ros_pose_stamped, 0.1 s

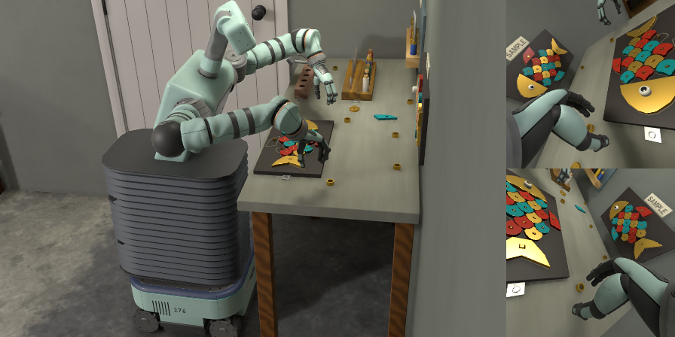R 526 -327 83, 0 0 -100, 76 65 0, 44, tips 12 11 105, 18 68 105, 3 68 105. L 506 100 83, 0 0 -100, -73 69 0, 45, tips 12 -11 104, 18 -68 105, 3 -68 105. Base. Camera 740 -1759 897, -22 84 -50, 97 22 -6
right_pose: {position: {x: 0.5260, y: -0.3275, z: 0.0829}, orientation: {x: -0.420, y: -0.907, z: 0.000, w: 0.000}}
right_gripper: {position: 0.0443}
right_thumb: {thumb_x: 0.0125, thumb_y: 0.0109, thumb_z: 0.1046}
right_index: {index_x: 0.0178, index_y: 0.0680, index_z: 0.1053}
right_middle: {middle_x: 0.0030, middle_y: 0.0677, middle_z: 0.1052}
left_pose: {position: {x: 0.5063, y: 0.1000, z: 0.0832}, orientation: {x: 0.395, y: -0.919, z: 0.002, w: 0.001}}
left_gripper: {position: 0.0449}
left_thumb: {thumb_x: 0.0124, thumb_y: -0.0107, thumb_z: 0.1045}
left_index: {index_x: 0.0178, index_y: -0.0680, index_z: 0.1050}
left_middle: {middle_x: 0.0034, middle_y: -0.0684, middle_z: 0.1052}
base: {forward: 0.0000, left: 0.0000, turn_left: 0.000}

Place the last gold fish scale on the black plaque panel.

right_pose: {position: {x: 0.5260, y: -0.3276, z: 0.0828}, orientation: {x: -0.420, y: -0.907, z: 0.001, w: 0.000}}
right_gripper: {position: 0.0447}
right_thumb: {thumb_x: 0.0126, thumb_y: 0.0107, thumb_z: 0.1046}
right_index: {index_x: 0.0178, index_y: 0.0676, index_z: 0.1053}
right_middle: {middle_x: 0.0030, middle_y: 0.0678, middle_z: 0.1052}
left_pose: {position: {x: 0.5194, y: 0.1234, z: 0.0835}, orientation: {x: 0.414, y: -0.910, z: 0.001, w: -0.001}}
left_gripper: {position: 0.0447}
left_thumb: {thumb_x: 0.0126, thumb_y: -0.0105, thumb_z: 0.1045}
left_index: {index_x: 0.0178, index_y: -0.0679, index_z: 0.1050}
left_middle: {middle_x: 0.0034, middle_y: -0.0684, middle_z: 0.1051}
base: {forward: 0.0001, left: -0.0001, turn_left: 0.000}
